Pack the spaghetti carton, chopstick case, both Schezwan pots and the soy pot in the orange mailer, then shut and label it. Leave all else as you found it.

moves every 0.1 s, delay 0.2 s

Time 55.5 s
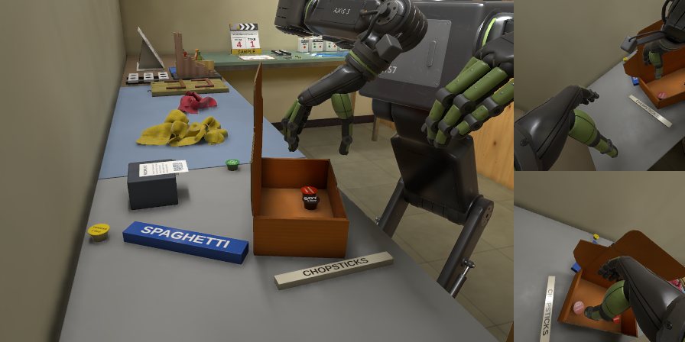C524 R525562402499600496401500516070t516504625i521590626m504589626r488590622l473588610e521512471 L562538350492598519600507504096t515512623i521394624m504394625r487393622l472396602e650524372

R474479468497468499500
R468477471498469499500
R459478480498471500500e489496510
R453482489497473499500
R447492501495476498500
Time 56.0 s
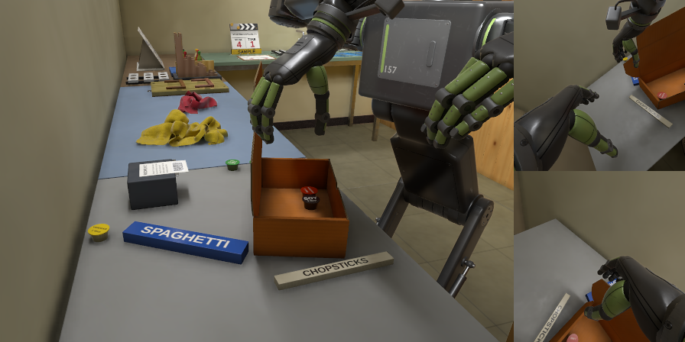C524 R511550385503600495409501458070t516504625i521590626m504589626r488590622l473588610e518507475 L562538350492598519600507504096t515512623i521394624m504394625r487393622l472396602e650524372

R446504512494479497500
R448515519495481497500
R452521522495483497500
R458527523496485497500
R462531524497485498500
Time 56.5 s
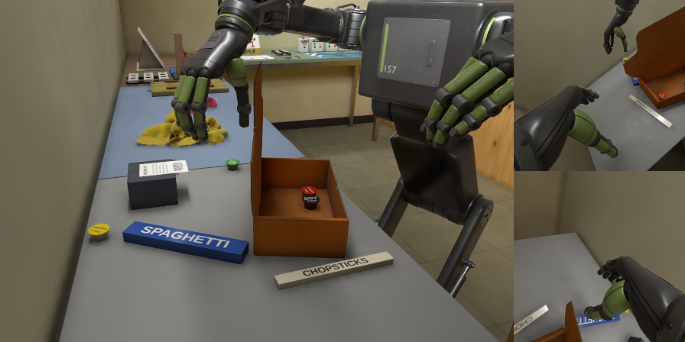C524 R484551388510599490434499425070t516504625i521590626m504589626r488590622l473588610e504512487 L562538350492598518600507504096t515512623i521394624m504394625r487393622l472396602e650524372

R468536524499486499500
R474541524500487501500e492523512
R481545523501488503500
R487548522502490505500
R494549519503491507500
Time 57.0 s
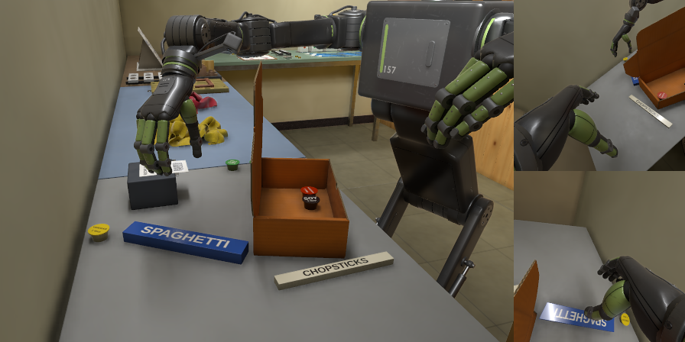C524 R466571401515599491455498410070t516504625i521590626m504589626r488590622l473588610e496527498 L562539350492598519600507504096t515512623i521394624m504394625r487393622l472396602e650524372

R498551516504492508500
R502550514504494507500
R504548511503495507500
R503537507502497505500e504513498
R501524504e505508496
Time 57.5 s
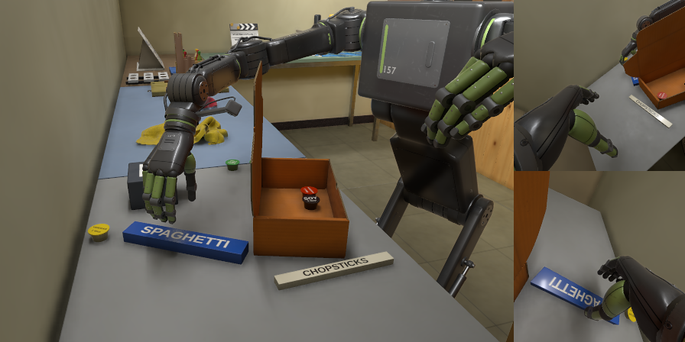C524 R463598409503600499469500405070t516504625i521590626m504589626r488590622l473588610e495540504 L562538350492598519600507504096t515512623i521394624m504394625r487393622l472396602e650524372

R501510502
hold
hold
hold
R500499502
R500500502t499504500i500497500m500495500r500496500l499498500
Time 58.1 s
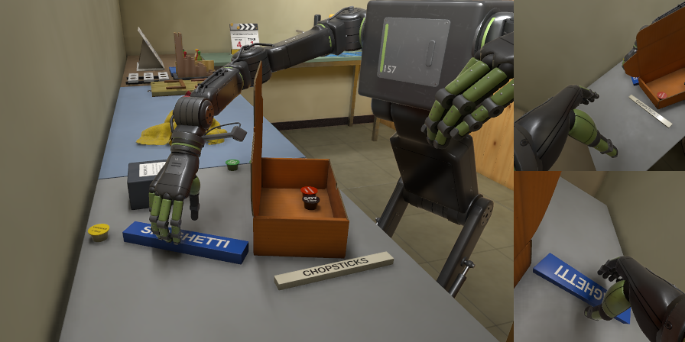C524 R464608410500600500471500404070t516504625i521590626m504589626r488590622l473588610e496545504 L562538350492598519600507504096t515512623i521394624m504394625r487393622l472396602e650524372

R501506502l499498500
R501512502t500504500m500495500r500496500l499499499
R501515502t500504500i500497500m500495500r500495500l499502499
R501514502m500495500r500495500l499503498
R500508502t500504500i500497500m500495500r500495500l499504498
Rt500504500i501497500m500495500r500495500l499508498
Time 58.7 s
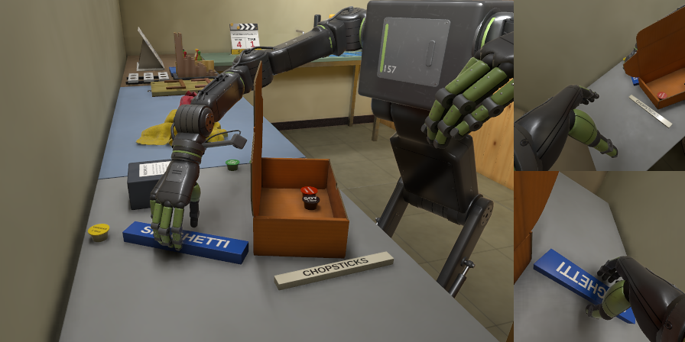C524 R464612411500600500471500404061t515509625i521586626m504583626r488585622l473582611e497548503 L562538350492598519600507504096t515512623i521394624m504394625r487393622l472396602e650524372

R501498501t500504500i501497500m500494500r500495500
Rt500504500i500496500m500499500r500495500
Rt500504500i500496500r500495500
Rt500504500i500495500r500494500
Rt500504500i500494500r500499500
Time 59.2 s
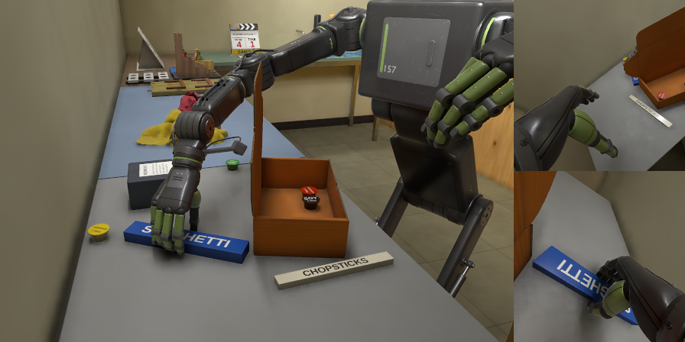C524 R464615411500600500471500404050t515514625i521582626m504576626r488577622l472589609e498549503 L562538350492598519600507504096t515512623i521394624m504394625r487393622l472396602e650524372

Rt500499500i500494500
Rt500499500i500494500
Rt500500499i500498500m500499500r500499499l500501500
Rt500508499i500496499m500497499r500498499
Rt501515498i500493498m500496499
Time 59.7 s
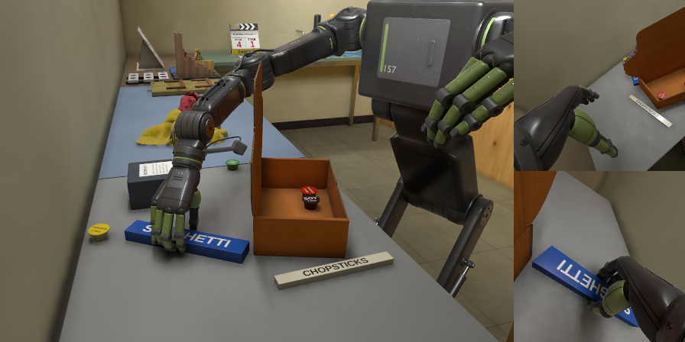C524 R464615411500600500471500404045t515515625i521574626m504578626r488574622l472590609e498549503 L562538350492598519600507504096t515512623i521394624m504394625r487393622l472396602e650524372

Rt501519497i500491498m500495499r500498500l501500500
hold
R500494501t501517497i499489498m500496499
R500487502r500497499l499500500
R499478505500501500500
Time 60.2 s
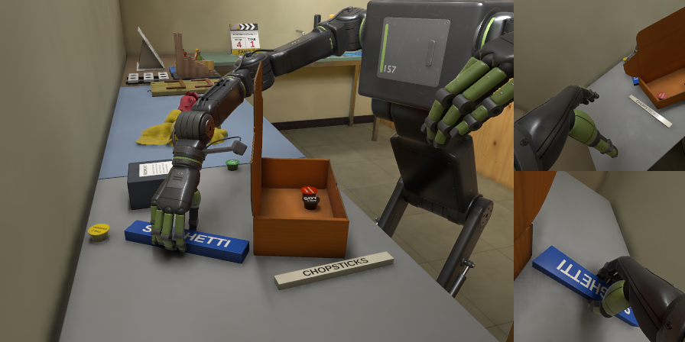C524 R464615411500600500471500404040t515519624i521573625m504574625r488574622l473590609e498549503 L562538350492598519600507504096t515512623i521394624m504394625r487393622l472396602e650524372

R497470510501502500500
R492466519502503501500 L501498502
R489463527502505501500
R488463534502506501500e486479531
R490464537501507501500e487478534
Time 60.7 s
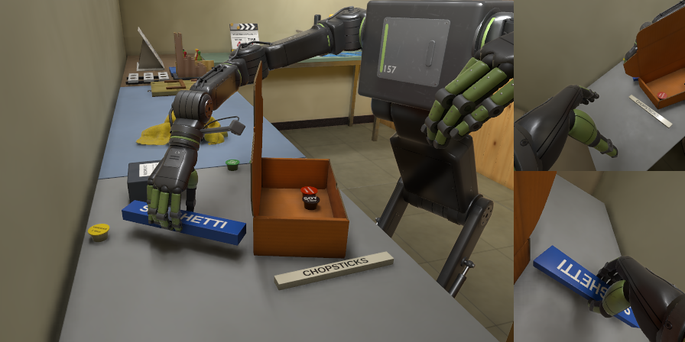C524 R462603414499600502468501405040t516519624i521573625m504574625r487573621l472588609e494543509 L562538350492598519600507504096t515512623i521394624m504394625r487393622l472396602e650524372

R492470541501509501500e490482538
R493476544500511500500e493486541
R492483546499512498500
R493489546498511498500
R494495540498510499500
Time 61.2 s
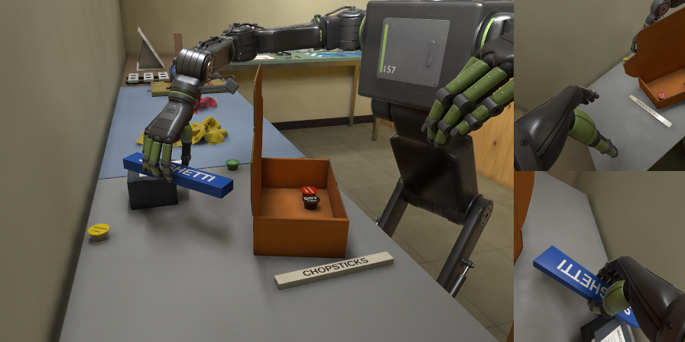C524 R456585437498600503452502412040t516519624i521573625m504574625r487573621l472588610e487532534 L562538350492598519600507504096t515512623i521394624m504394625r487393622l472396602e650524372

R496497530499507499500
R498498517499504499500
R500498506t499517497i500489498
hold
hold
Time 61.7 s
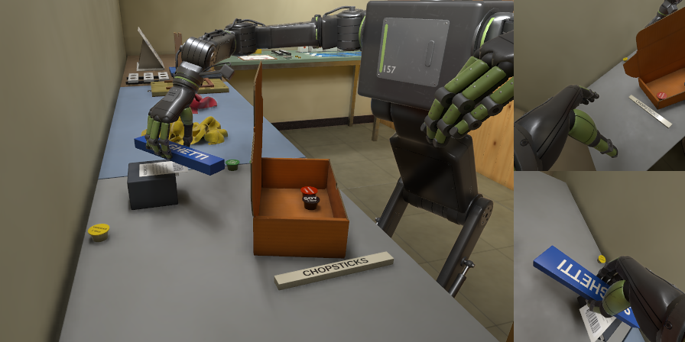C524 R453584453500600500440500420040t516519624i521573625m504574625r487573621l472588610e488532547 L562538350492598518600507504096t515512623i521394624m504394625r487393622l472396602e650524372

hold
B499501497
B498504488
B495508475
R502498501 B493512462
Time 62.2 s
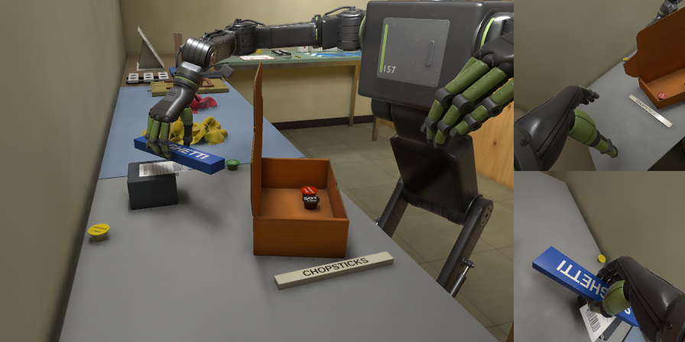C524 R453584453500600500440500420040t515519624i521573625m504574625r487573621l472588610e488532547 L562538350493598519600507504096t515512623i521394624m504394625r487393622l472396602e650524372

B491516451
B489519441
B488522433
B488524428
B487525426
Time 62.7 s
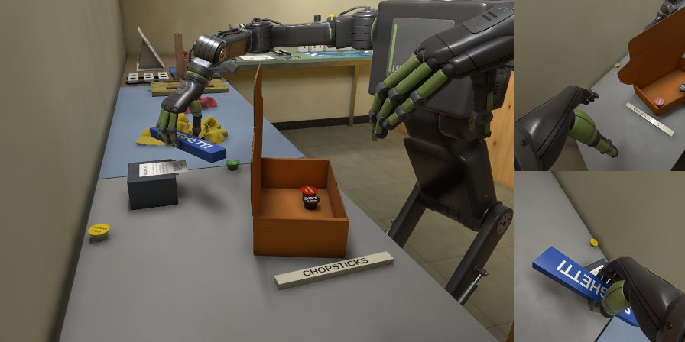C524 R456584474500600500429500430040t515519624i521573625m504574625r487573621l472588610e504532562 L547538356495598519599507488096t515512623i521394624m504394625r487393622l472396602e638524364

B487524426
B487523428
B488522432
B489520438
Rt501517496 B491517448
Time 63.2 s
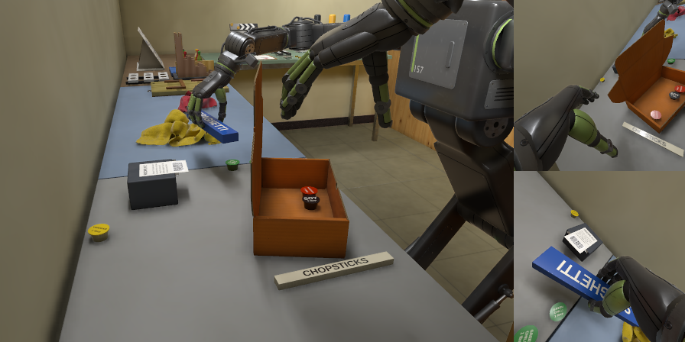C524 R468584510500600500412500452040t515519624i521573625m504574625r487573621l472588610e539532581 L523538371501598520592507462096t515512623i521394624m504394625r487393622l472396602e612524354

B493514459
B495510471
B497505483
hold
hold
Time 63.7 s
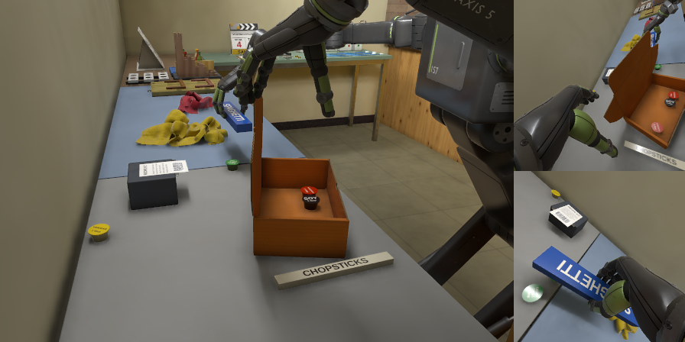C524 R481584531500600500405500469040t515519624i521573626m504574625r487573621l472588610e563532588 L510538384505598520584507446096t515512623i521394624m504394625r487393622l472396602e594524352

hold
hold
hold
R511496500501499500500 L499503493500499501500t500496501i500504501m500505500r500505500l500503502
R521494500 L494508486501498502500t500489501i500512501m500512500r500512500l500509505
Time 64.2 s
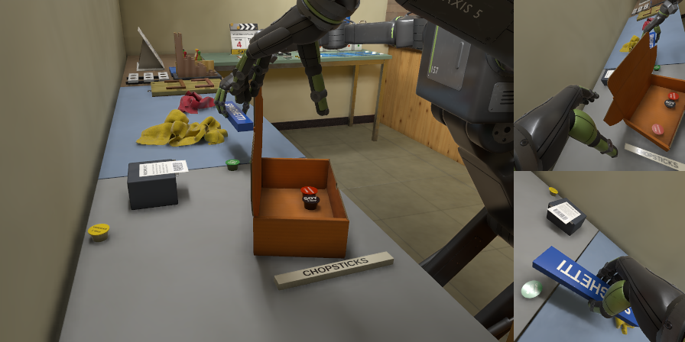C524 R482584532500600500405500470040t515519624i521573626m504574625r487573621l472588610e565532589 L509538386505598519583507445096t515512623i521394624m504394625r487393622l472396602e594524352

R534491499501498500500 L490516477501497502500i500514501m500512500r500512500
R544489496502498500500 L488523469501496503500t500487500i500512500m500512500r500512500l501509504
R547488488502499500500 L489530465502497503500t500488500i500511500m500512500r500512500l501510503
R546487479 L493536466503498503500t500487500i500511500m500512500r500512500l500510502
R540488468501501500500e494494495 L500542472503501502500t500487500i500511500m500512500r500512500l500514501
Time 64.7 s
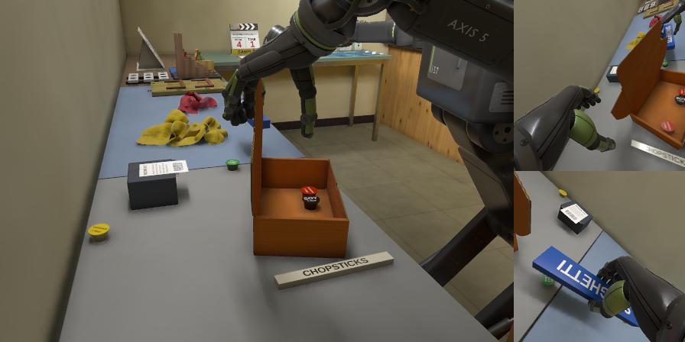C524 R495581532500600502405501468040t515519624i521573626m504574625r487573621l472588610e571531595 L505545376501598521585510448077t515500624i521409626m504407625r488407622l472405607e594526352

R533489460501502500500 L508545478503504501500t500488500i500510500m500511500r500511500l500511500
R526490455500503500500 L516546487503507499500t500496500i500501500m500501500r500506500l500505500
R522492453500504500500 L522546495503509498500t500499500i500504500m500504500r500504500l500503500
R518493452500505500500 L526543503503513497500m500501500l500501500
R516494451500505501500e465496455 L528541510503516496500t500493499i500507499m500504499
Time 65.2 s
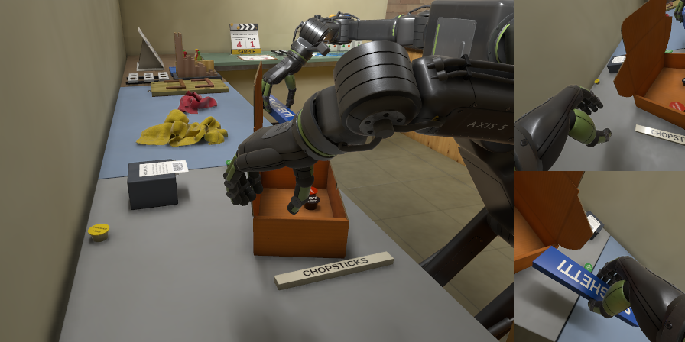C524 R515575513499600503405500470040t515519624i521573626m504574625r487573621l472588610e567529591 L506569363500596527582515445043t515482624i521424626m504424625r488424622l473422609e597534351

R514496451501506501500 L528537519502519496500t500498500i500502500m500501500e499511503
R511498451501506500500 L527533527502521496500t500491499i500504499m500503500e495508504
R507500450501507500500 L524528535502522496500t500501500i500498500m500501500
R505506450501507500500 L522528540502521495500
R500509450500507501500 L518526539502519496500m500499500
